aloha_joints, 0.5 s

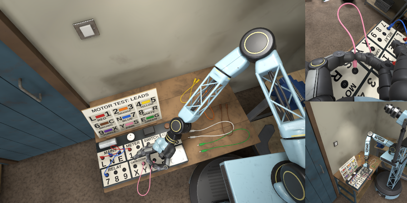R joints -2 73 54 127 6 3 -27, 231 537 122, -50 62 -61, 69 71 16, 0, tips 0 -15 159, 30 95 176, 0 5 162, -30 95 177. Torso joints 522. Camera 108 483 1172, 42 0 -91, -14 -99 -6
[-0.033, 1.281, 0.949, 2.210, 0.101, 0.046, -0.469, 0.00, 0.000, -0.015, 0.159, 0.030, 0.095, 0.176, 0.000, 0.005, 0.162, -0.030, 0.095, 0.177, 0.522]

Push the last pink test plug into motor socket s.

[-0.030, 1.315, 0.926, 2.183, 0.082, 0.055, -0.486, 0.00, 0.000, -0.008, 0.155, 0.030, 0.094, 0.176, 0.000, -0.007, 0.154, -0.030, 0.094, 0.177, 0.522]
